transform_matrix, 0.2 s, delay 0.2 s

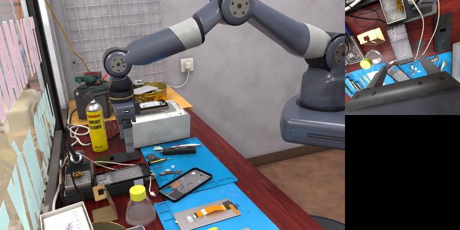R 532 451 154, 1 1 -100, 72 -69 0, 90. Camera 36 1056 517, 46 -81 -36, -88 -47 -7
matrix: 0.691 0.723 0.005 0.532 0.723 -0.691 0.007 0.451 0.008 -0.001 -1.000 0.154; gripper: 0.090

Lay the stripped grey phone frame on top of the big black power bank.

matrix: 0.691 0.723 0.003 0.532 0.723 -0.691 0.005 0.451 0.006 -0.001 -1.000 0.156
